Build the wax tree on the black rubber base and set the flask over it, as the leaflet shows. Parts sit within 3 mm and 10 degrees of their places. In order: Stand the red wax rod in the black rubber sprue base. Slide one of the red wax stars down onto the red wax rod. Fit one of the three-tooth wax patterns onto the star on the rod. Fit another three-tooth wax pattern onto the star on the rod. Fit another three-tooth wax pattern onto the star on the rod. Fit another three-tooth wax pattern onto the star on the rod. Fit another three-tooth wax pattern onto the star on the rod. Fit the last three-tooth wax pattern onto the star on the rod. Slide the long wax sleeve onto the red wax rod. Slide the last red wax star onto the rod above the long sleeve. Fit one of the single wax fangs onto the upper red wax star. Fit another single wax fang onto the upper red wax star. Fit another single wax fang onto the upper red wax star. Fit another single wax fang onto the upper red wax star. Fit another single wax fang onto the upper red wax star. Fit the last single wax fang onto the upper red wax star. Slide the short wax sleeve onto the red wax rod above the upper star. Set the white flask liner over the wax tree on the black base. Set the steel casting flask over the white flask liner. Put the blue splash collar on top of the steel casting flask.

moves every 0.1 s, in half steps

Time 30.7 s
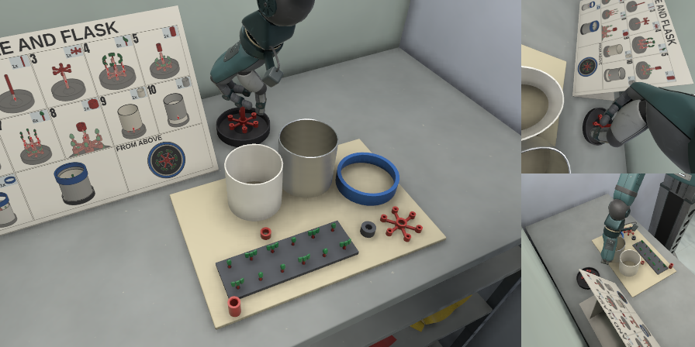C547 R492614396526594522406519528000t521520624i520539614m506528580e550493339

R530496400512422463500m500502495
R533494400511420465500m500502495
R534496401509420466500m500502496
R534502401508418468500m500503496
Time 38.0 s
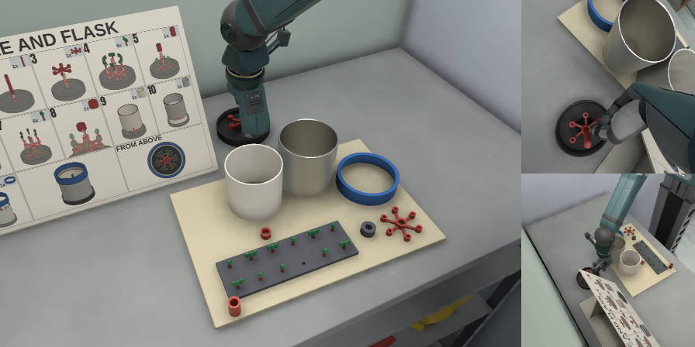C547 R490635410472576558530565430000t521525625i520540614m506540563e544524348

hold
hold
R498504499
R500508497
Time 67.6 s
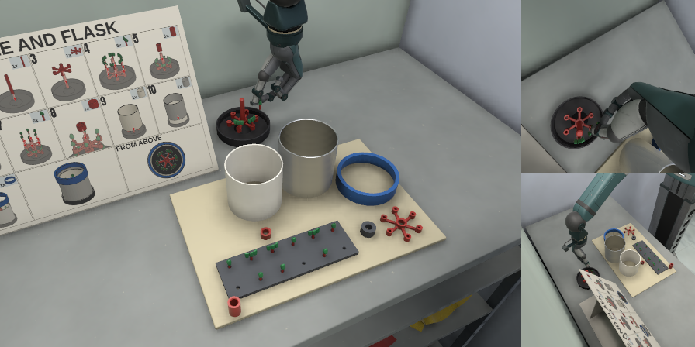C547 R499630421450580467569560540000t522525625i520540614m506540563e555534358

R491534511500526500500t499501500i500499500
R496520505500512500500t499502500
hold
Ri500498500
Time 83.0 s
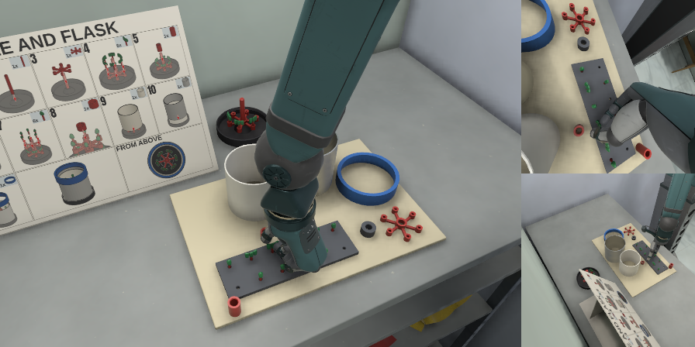C547 R504641338456583535566556450005t521520625i520540613m506540563e533498319

hold
hold
R500500500
hold
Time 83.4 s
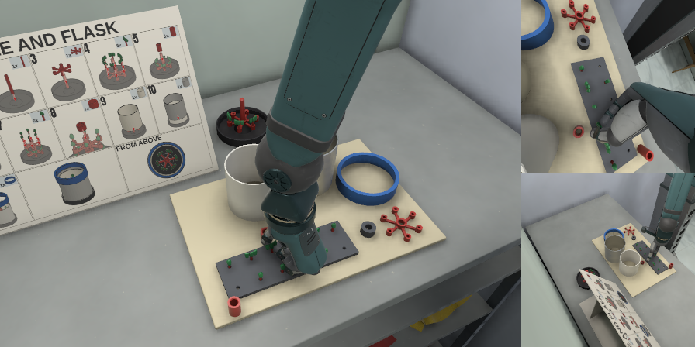C547 R504642338456583535566556450005t521520625i520540613m506540563e533499319

Rt499503500
Rt499502500
Rt499502500
Rt500502500
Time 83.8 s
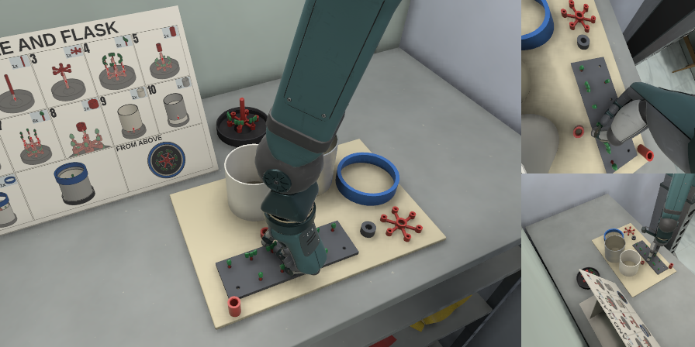C547 R504642338456583535566556450003t520522625i520540613m506540563e533499319

Rt500502500
Rt500502500
Rt500503500
Rt501502500i500498499
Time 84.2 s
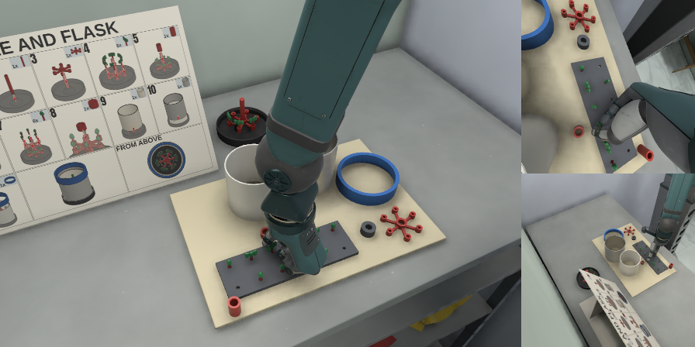C547 R504642338456583535566556450001t520524625i520540614m506540563e533499319

Rt501502500i500498500
Rt501502500
hold
hold
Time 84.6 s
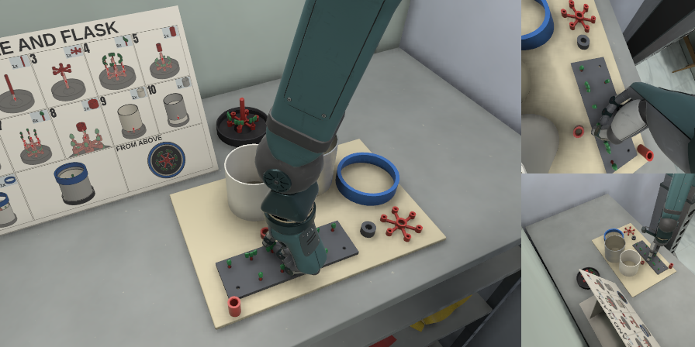C547 R504642338456583535566556450000t521524625i520539614m506540563e533499319

Ri500501500
hold
R500496500
R500492500
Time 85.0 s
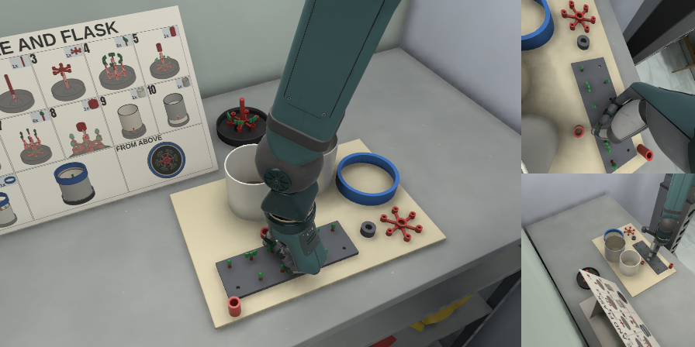C547 R504641338456583535566556450000t521525625i520540614m506540563e533499319

R500488500
R502486501
R502480501
R500476500
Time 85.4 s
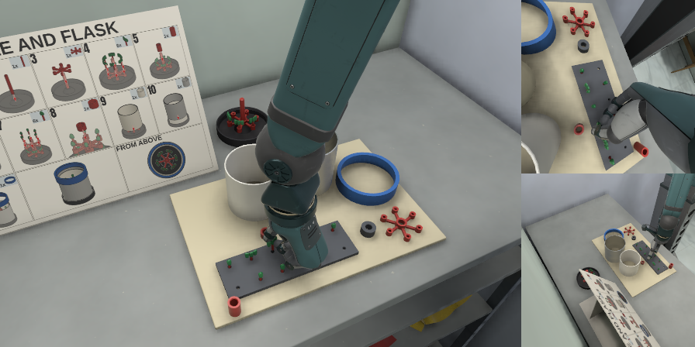C547 R504637338456582535565557450000t521525625i520540614m506540563e534496319

R500484500
hold
hold
hold
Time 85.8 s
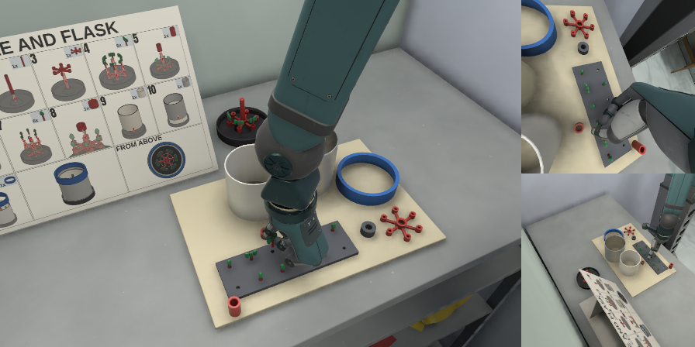C547 R504636338456583535566556450000t521525625i520540614m506540563e535494319

R500484503500512500500
R502468507501524498500
R504462514501540498500
R505466522503556500500
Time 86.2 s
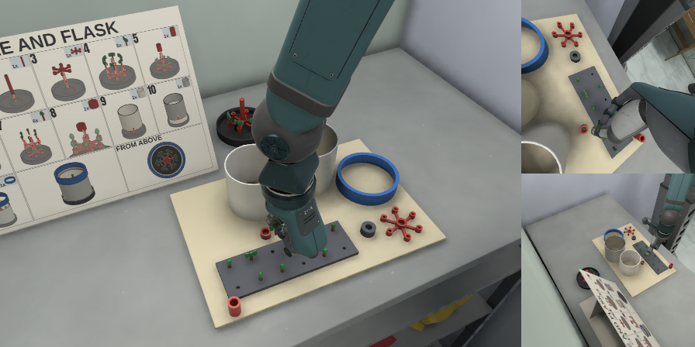C547 R505630341465582545554557437000t521525625i520540614m506540563e537491318

R503468528503570500500
R501468534503582500500
R501468540503588500500
R501470542503590500500
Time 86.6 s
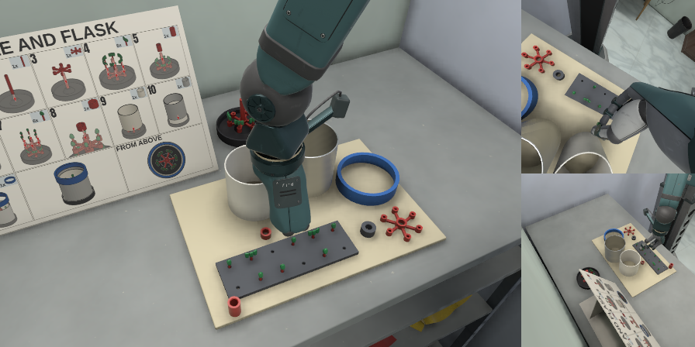C547 R507623349497581558509558419000t521525625i520540614m506540563e540488320

R497472544503590500500
R495472547503590500500
R495472550503590500500
R495474553503590500500
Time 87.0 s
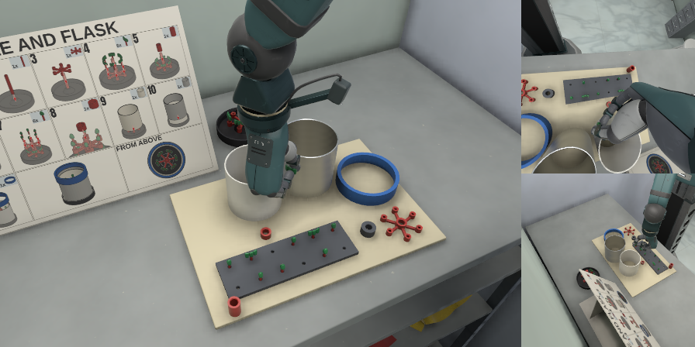C547 R507617359534580549459560432000t521525625i520540614m506540563e543488325

R496474556503592500500
R494476557503592500500
R495478560503590500500
R498480563503590500500
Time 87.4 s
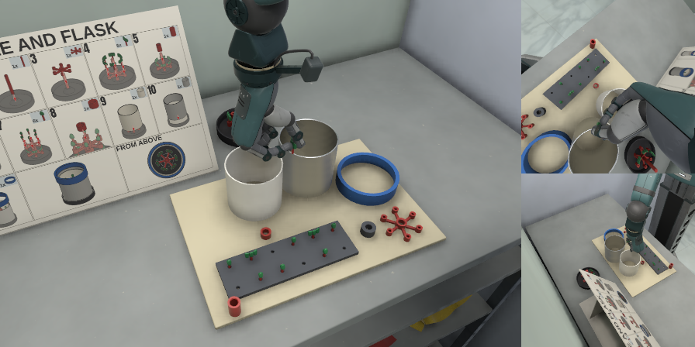C547 R507612370558579519426561472000t521525625i520540614m506540563e546490332

R499482564503590500500
R501486565503590500500
R505490566503590500500
R510494567503590500500
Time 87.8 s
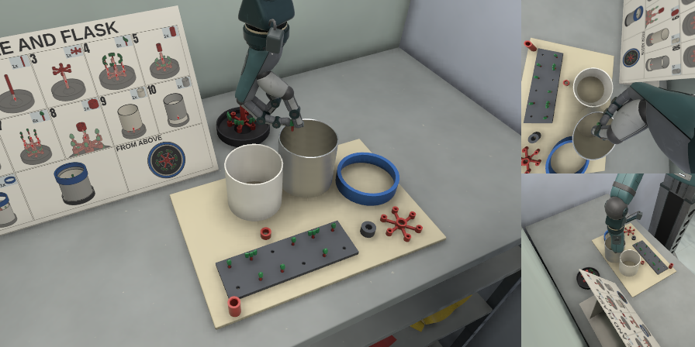C547 R508610382558579480425562524000t521525625i520540614m506540563e549495340

R511500566503590500500
R514506565503590500500
R512510564503590500500
R512514564503590500500
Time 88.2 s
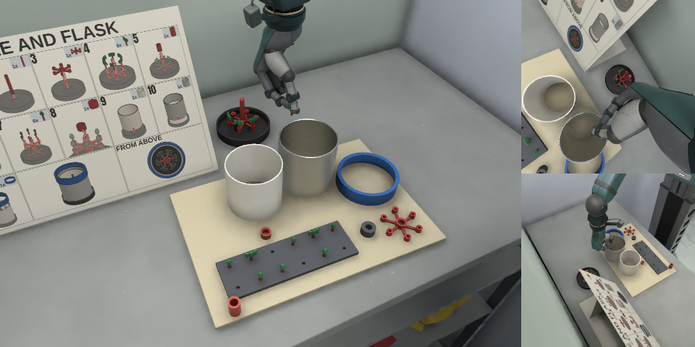C547 R510611395534579449457562566000t521525625i520540614m506540563e553500348

R509518562503592500500
R506522559503592500500
R501526555502590501500
R495530553502590501500
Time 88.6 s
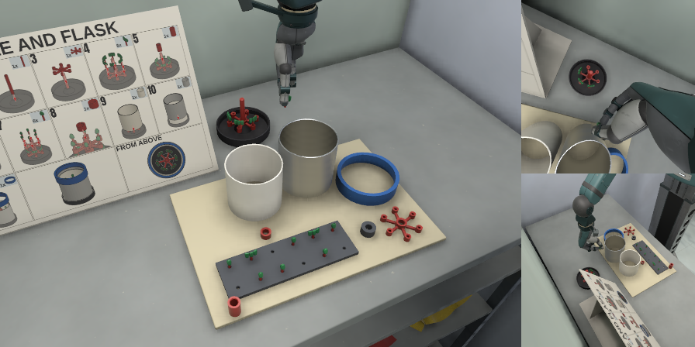C547 R509616407496579439507561579000t521525625i520540614m506540563e556508354

R488534550502590501500
R482538547502590501500
R477540543502588501500
R473542540502582501500
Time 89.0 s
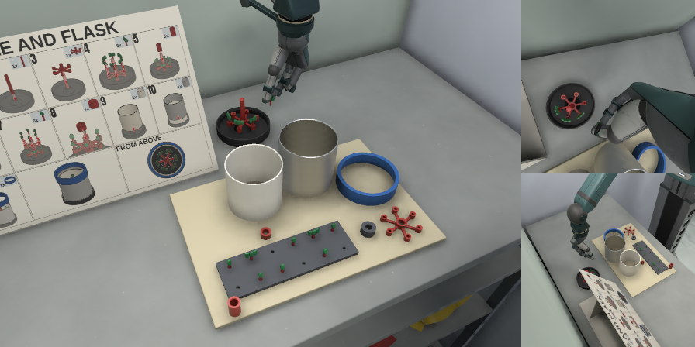C547 R504624417460580454553560559000t521525625i520540614m506540563e556520357

R472544534502572501500
R474546525502560501500
R480540518502540501500
R490532510502522501500
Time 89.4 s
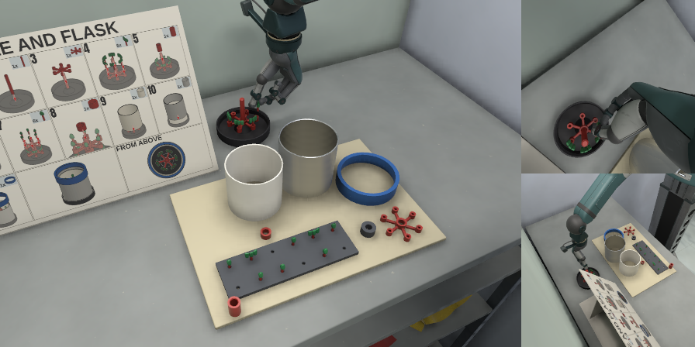C547 R499633423446580473571560536000t521525625i520540614m506540563e555535358

R496520505502510501500
hold
hold
hold
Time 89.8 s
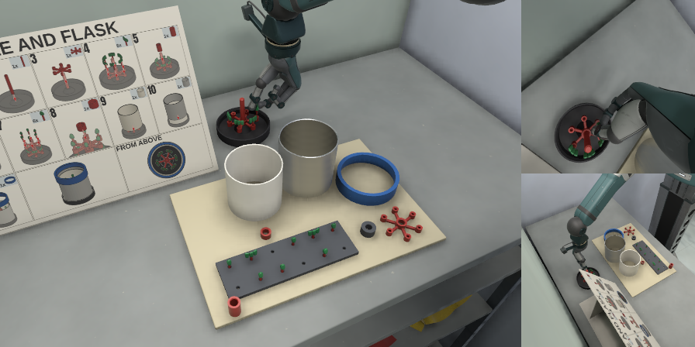C547 R498635423445580474572560535000t521525625i520540614m506540563e555538357

R499504502500496500500
R496508502498492499500
R497510500
R500510500500498500500
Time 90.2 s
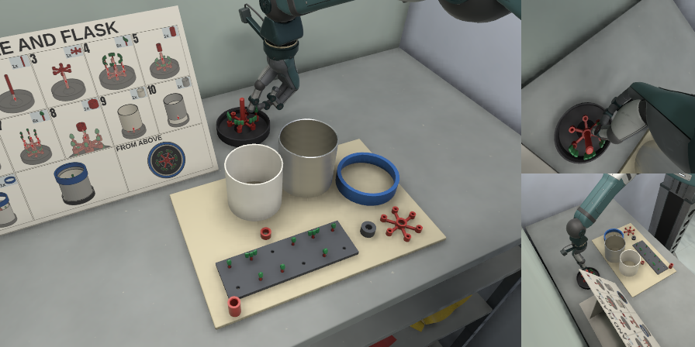C547 R498636423447580472571560537000t521525625i520540614m506540563e555543357

R500510500
R500510500
hold
hold
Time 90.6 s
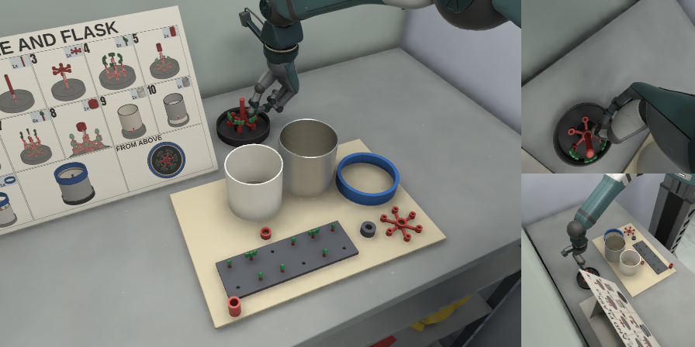C547 R498638423447580472571560537000t521525625i520540614m506540563e555545357

hold
hold
hold
hold
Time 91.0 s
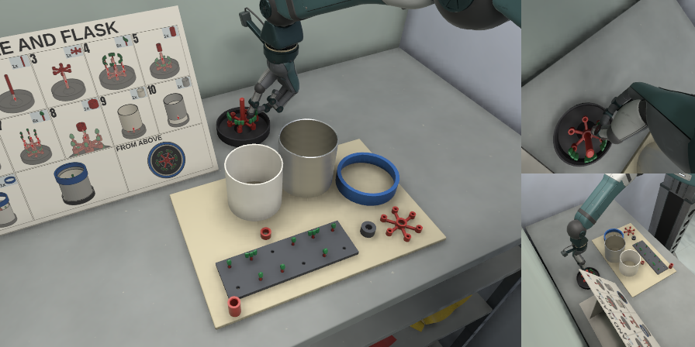C547 R498638423447580472571560537000t521525625i520540614m506540563e555545357

R502500494500512500500
R505500488500526500500
R504498485502534501500
R503498484502536501500
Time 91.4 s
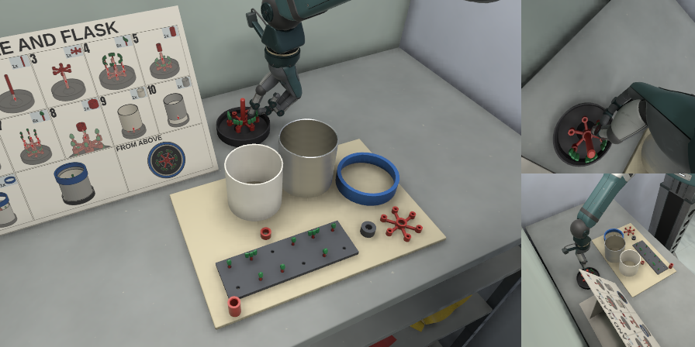C547 R498638421442580483576560524000t521525625i520540614m506540563e554537357

R501500483500538500500
R501500483500540500500
R500500482500540500500
R497498482500538500500
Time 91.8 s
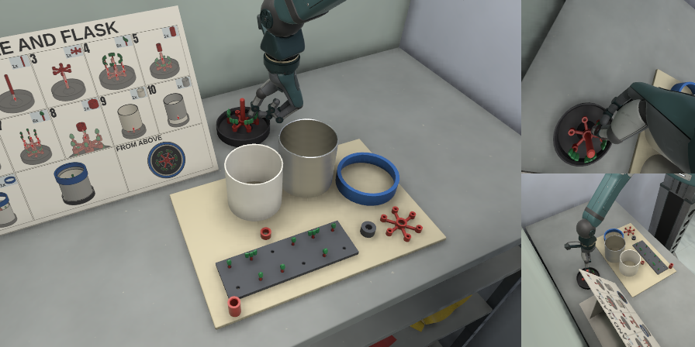C547 R498638418439579500579561501000t521525625i520540614m506540563e552530356

R497500482502538501500
R495500483502538501500
R495500483500540500500
R493500484499540502500
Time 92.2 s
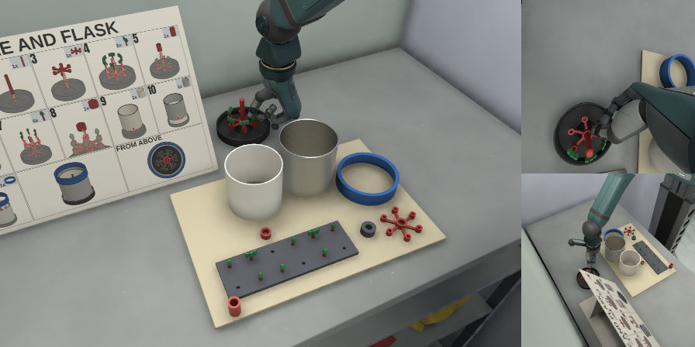C547 R497638415441579518576562479000t521525625i520540614m506540563e550526354

R493502484500538500500
R491500485499538502500
R492500488500532500500
R492498491500526500500
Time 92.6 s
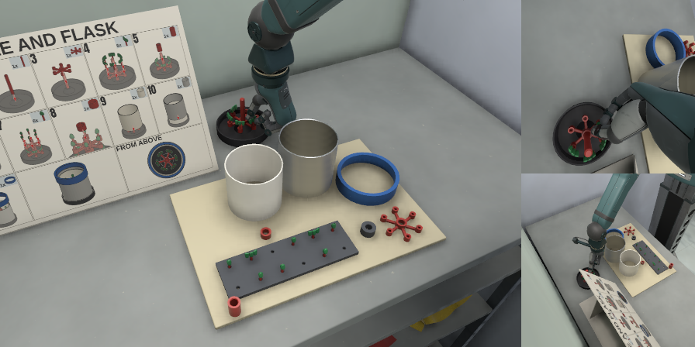C547 R496638413447578532568562460000t521525625i520540614m506540563e548525352

R495500496500514500500
R498500499500506500500
hold
hold
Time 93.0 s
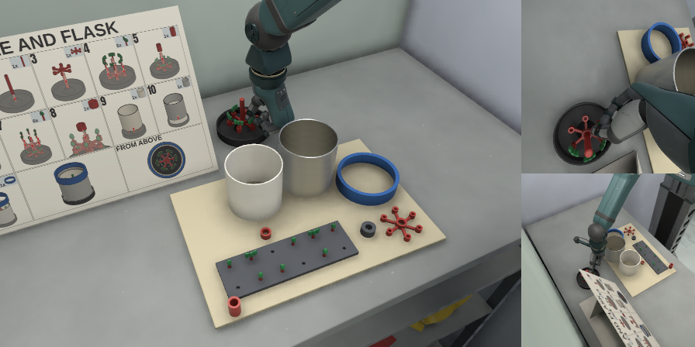C547 R495638413449578535565562457000t521525625i520540614m506540563e548525351

hold
hold
hold
Rt499503500
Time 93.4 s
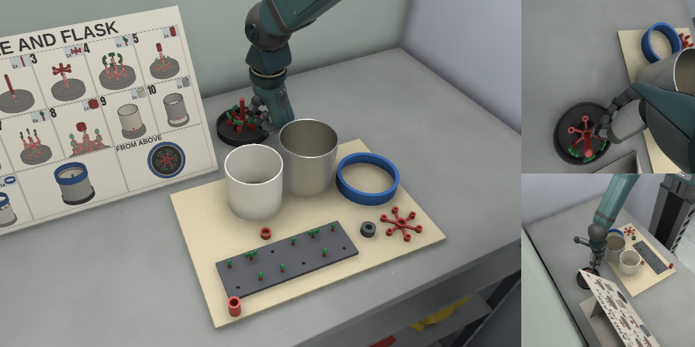C547 R495638413449578535566562457000t521525625i520540614m506540563e548525352

hold
Rt500502500i500498499
Rt501502500
Ri500498499
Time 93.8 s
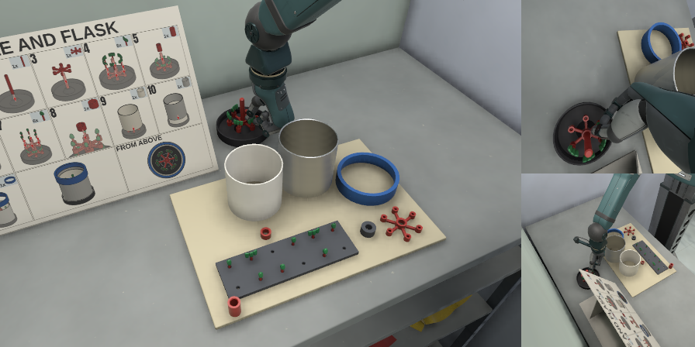C547 R495638413449578535566562457000t521526625i520540614m506540563e548525352

hold
hold
hold
hold
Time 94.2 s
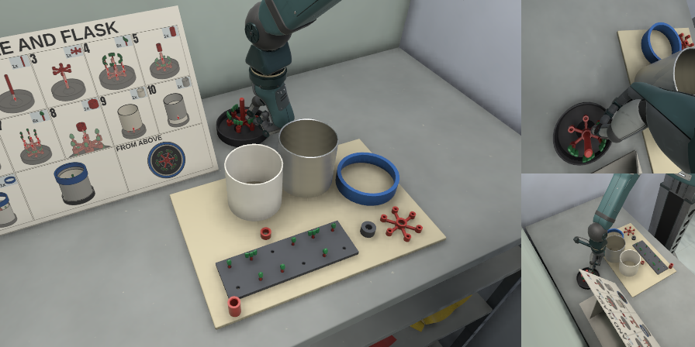C547 R495638413449578535566562457000t521526625i520540614m506540563e548525352

hold
hold
hold
hold
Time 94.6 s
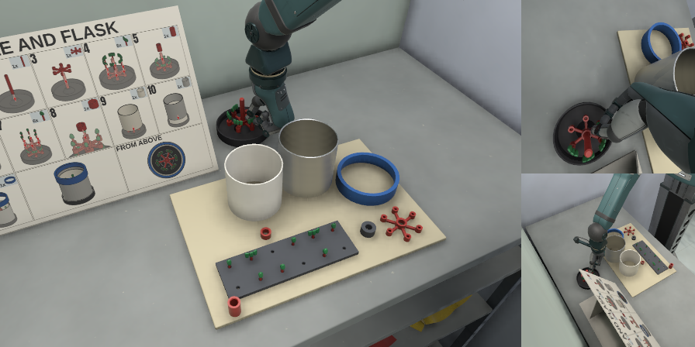C547 R495638413449578535566562457000t521526625i520540614m506540563e548525352

hold
hold
hold
hold
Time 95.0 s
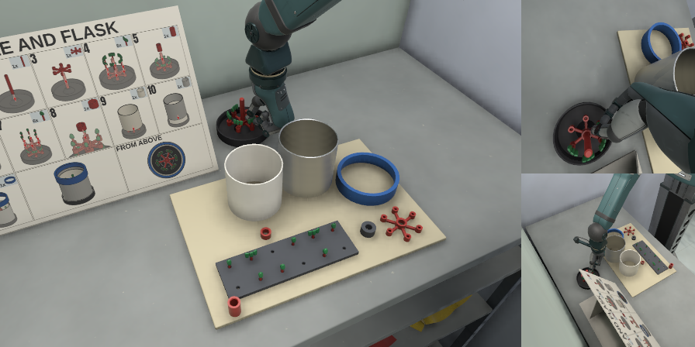C547 R495638413449578535566562457000t521526625i520540614m506540563e548525352

hold
hold
hold
hold
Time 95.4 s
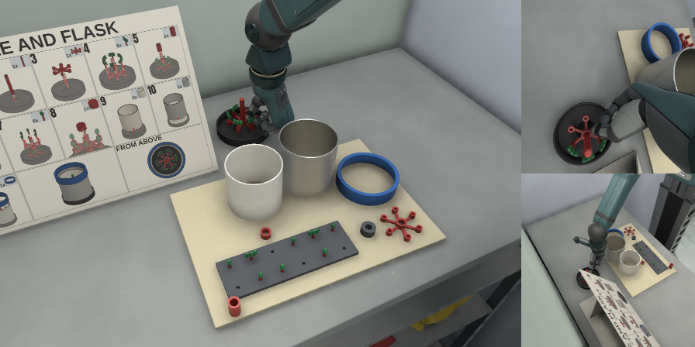C547 R495638413449578535566562457000t521526625i520540614m506540563e548525352

hold
hold
hold
hold
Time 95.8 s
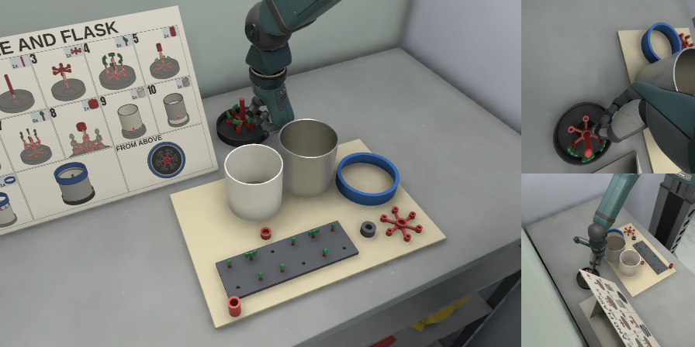C547 R495638413449578535566562457000t521526625i520540614m506540563e548525352

hold
hold
hold
hold
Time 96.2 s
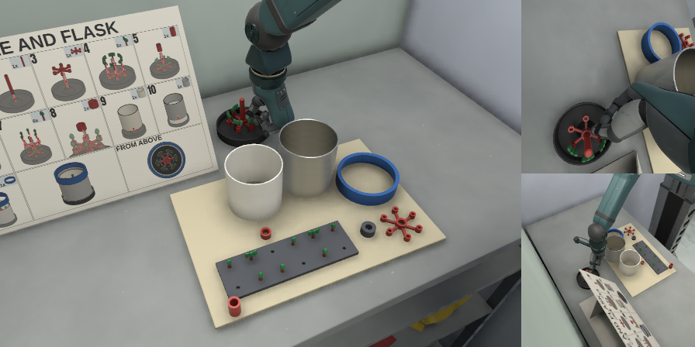C547 R495638413449578535566562457000t521526625i520540614m506540563e548525352

hold
hold
hold
hold
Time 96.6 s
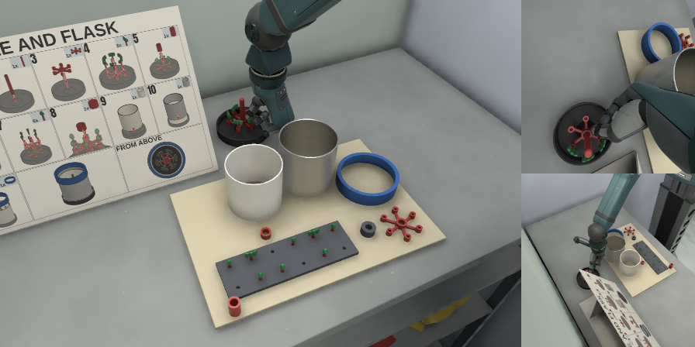C547 R495638413449578535566562457000t521526625i520540614m506540563e548525352

hold
hold
hold
hold
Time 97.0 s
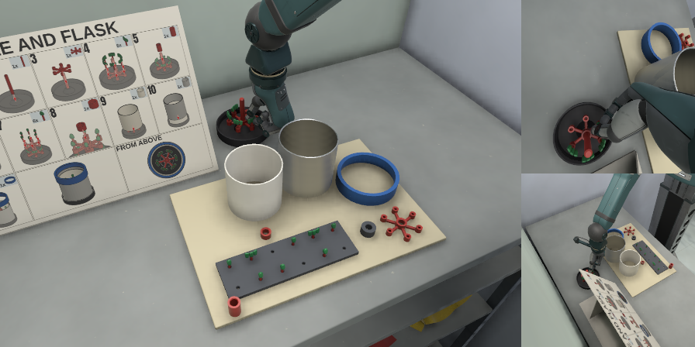C547 R495638413449578535566562457000t521526625i520540614m506540563e548525352

hold
Rt501497500i500501501
Rt503495500
Rt503495500
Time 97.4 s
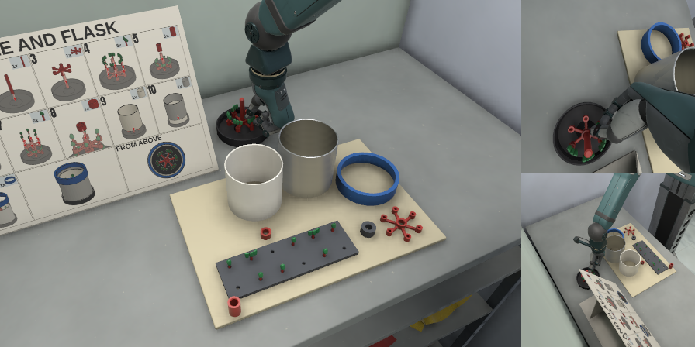C547 R495638413449578535566562457003t523522625i520540615m506540563e548525352

Rt501495500i500501501
Rt498496500
Rt497497500
hold
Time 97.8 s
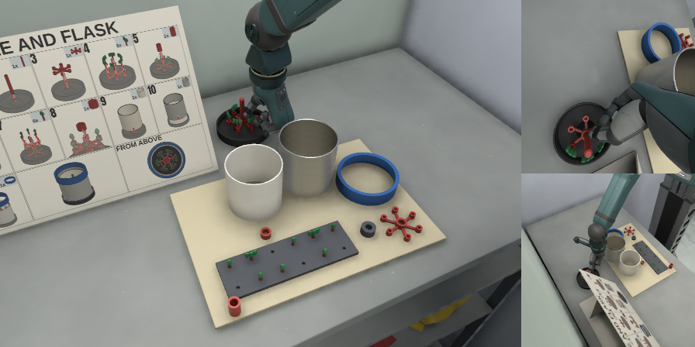C547 R495638413449578535566562457008t522518625i520541616m506540563e548525352

Rt498500500
hold
hold
hold
hold
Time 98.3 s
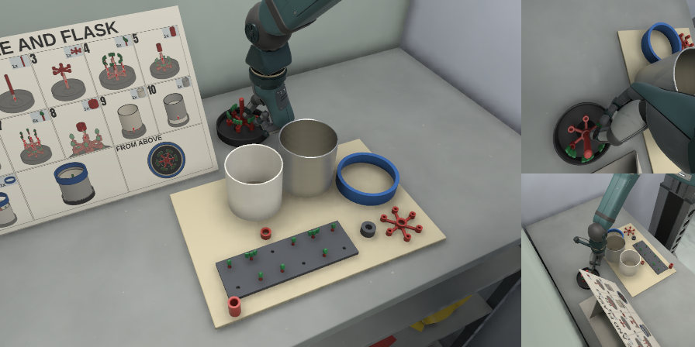C547 R495638413449578535566562457008t521518625i520541616m506540563e548525352

R503498500t500502499
R504496498
R504490498
R504484498
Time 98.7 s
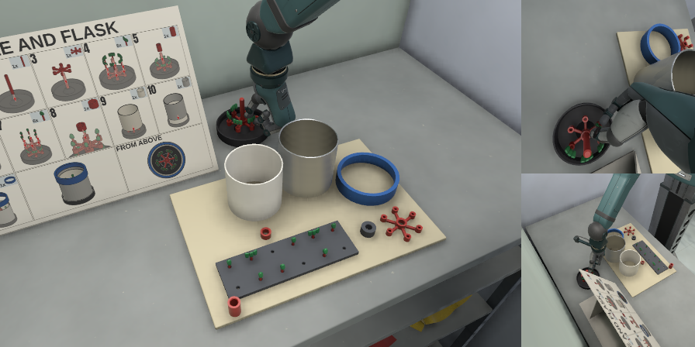C547 R496637413448578535566562457006t521520625i520541616m506540563e548523351

R503472497500496500500
R501460498500490500500
R501460496498472499500
R502466491497452497500
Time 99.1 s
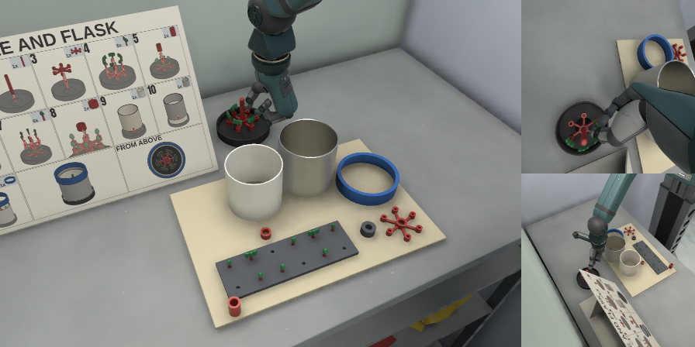C547 R496630412446579530570562464005t521520624i520541616m506540563e549517351

R500474487495432496500
R500478484494420495500
R498480483495412496500
R497482482494410498500
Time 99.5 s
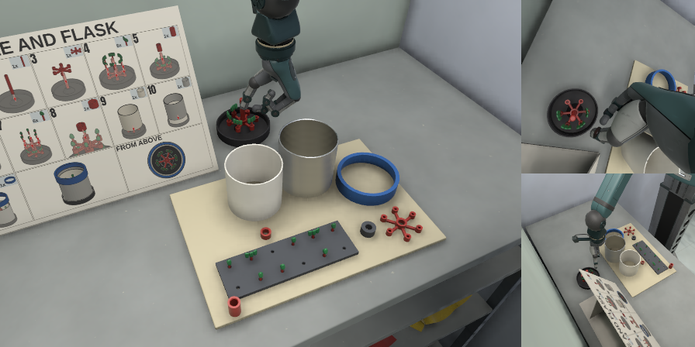C547 R496625408441581495580559504005t521520624i520541616m506540563e550513351

R495484478494408498500
R492486475494408501500
R490486474494408501500
R491486470494408501500
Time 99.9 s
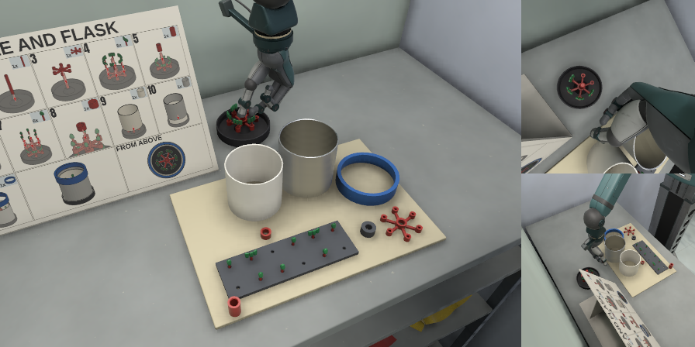C547 R495622401458580456562560551005t521520624i520541616m506540563e550513350

R489486466495408503500
R488484464495408503500
R486484460495408503500
R487486456496408505500
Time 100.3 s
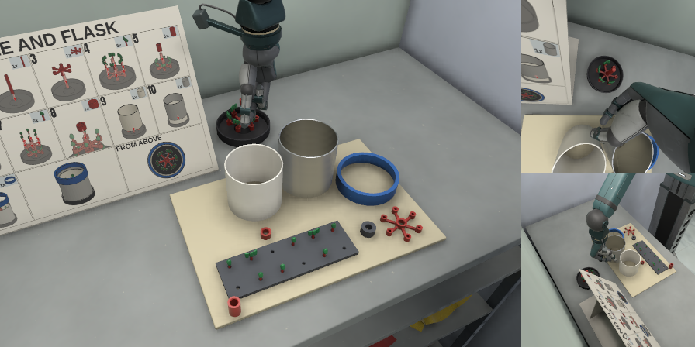C547 R494618392494577437516563576005t521520624i520541616m506540563e548513348

R487486453496408505500
R486488447495408503500
R486490445495408503500
R487492443495410503500
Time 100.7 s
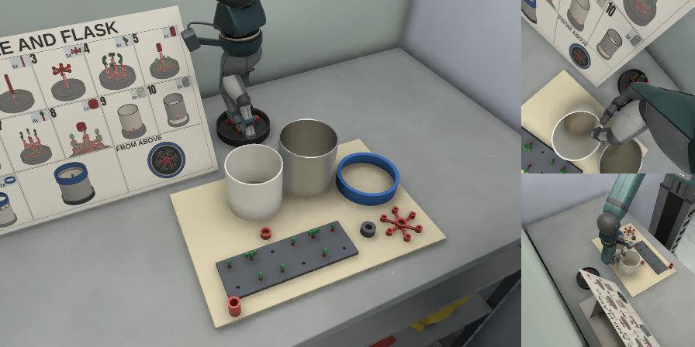C547 R492616382533576444464565567005t521520624i520541616m506540563e544510343

R488492441495410503500
R488494441495408503500
R491498438495408503500
R494500438495408503500
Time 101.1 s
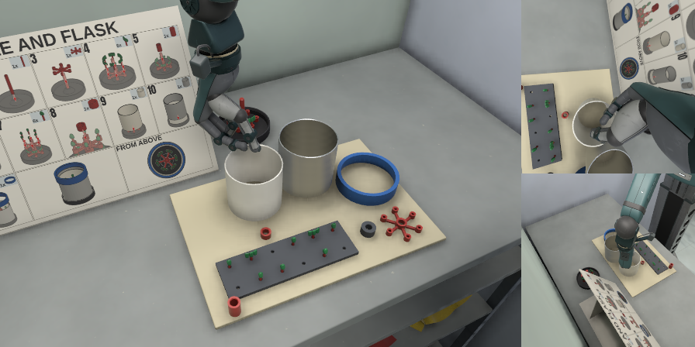C547 R491615370560575473430566528005t521520624i520541616m506540563e539506336

R497500438495408503500
R498504439494410501500
R500506440494410501500
R504510441493408502500
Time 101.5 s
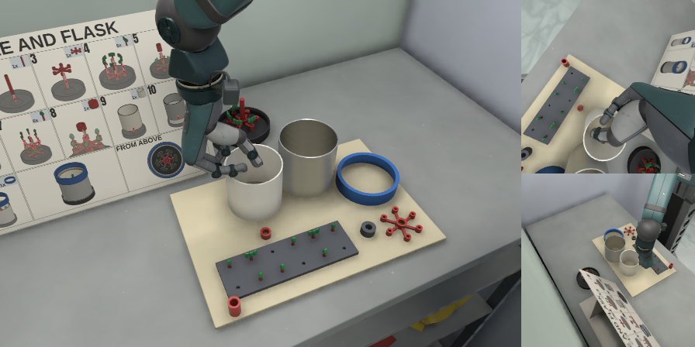C547 R490616359563576513427564476005t521520624i520541616m506540563e536501328

R506510445495408503500
R511512449495410503500
R514514452495410503500
R514518455493408502500
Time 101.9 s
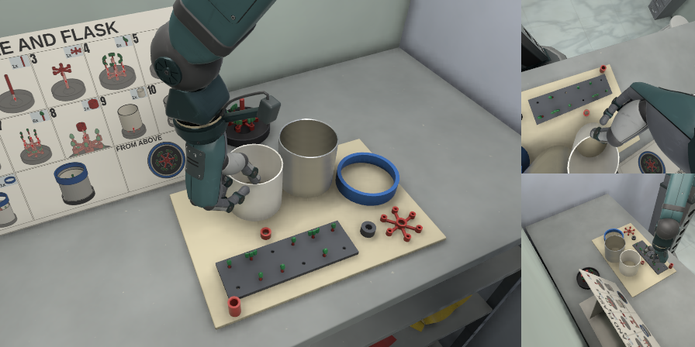C547 R491618349541579546457561433005t521520624i520541616m506540563e535496320

R514520460495408503500
R518524463495408503500
R519526467495408503500
R518528471495410503500
